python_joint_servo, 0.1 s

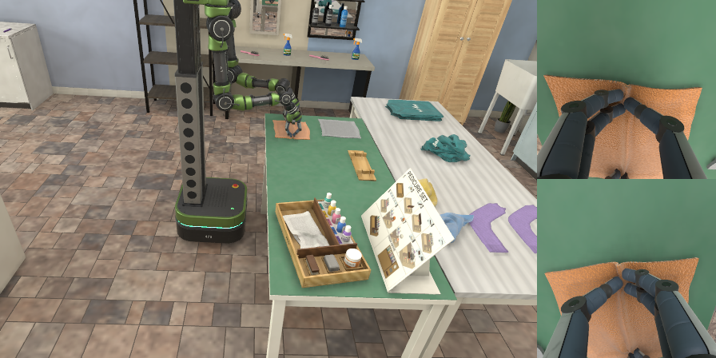R joints -16 -3 98 -11 -58 -162, 496 -123 839, -3 0 -100, -100 0 3, 0, tips 0 -14 145, 12 2 146, -12 3 146. L joints -24 0 95 -18 -59 -152, 497 65 840, -1 0 -100, 100 0 -1, 0, tips 0 5 144, 12 -12 144, -12 -8 147. Torso joints 705. Base. Camera 297 -2155 1866, 3 83 -56, 100 0 7
right.servo_j([-0.271, -0.048, 1.713, -0.193, -1.019, -2.826])
right.gripper.move(0.000)
right.move_thumb(0.000, -0.014, 0.145)
right.move_index(0.012, 0.002, 0.146)
right.move_middle(-0.012, 0.003, 0.146)
left.servo_j([-0.422, -0.004, 1.664, -0.307, -1.035, -2.649])
left.gripper.move(0.000)
left.move_thumb(0.000, 0.005, 0.144)
left.move_index(0.012, -0.012, 0.144)
left.move_middle(-0.012, -0.008, 0.147)
torso.move(0.705)
base.move(0.000, 0.000, 0.000)

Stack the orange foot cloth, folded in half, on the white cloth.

right.servo_j([-0.271, -0.046, 1.742, -0.192, -1.049, -2.831])
right.move_thumb(0.000, 0.007, 0.135)
right.move_index(0.012, -0.012, 0.138)
right.move_middle(-0.012, -0.014, 0.138)
left.servo_j([-0.421, -0.008, 1.696, -0.302, -1.062, -2.660])
left.move_thumb(0.000, -0.014, 0.133)
left.move_index(0.012, -0.003, 0.140)
left.move_middle(-0.012, 0.011, 0.138)
